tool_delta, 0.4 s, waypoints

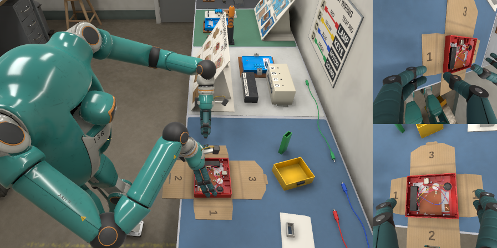R 52 795 557, 43 90 12, 0 13 -99, 126, tips 0 -83 140, 12 83 141, -12 83 141. L 48 807 740, -2 84 -54, -4 -54 -84, 32, tips 0 25 145, 12 -24 146, -12 -24 146. Base. Camera 881, -2 72 70, 100 3 0

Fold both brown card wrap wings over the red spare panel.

R502529478517486505491t500514506i500481505m500481505 L499489520501491512501t500500500i500500500m500500500 B500500500
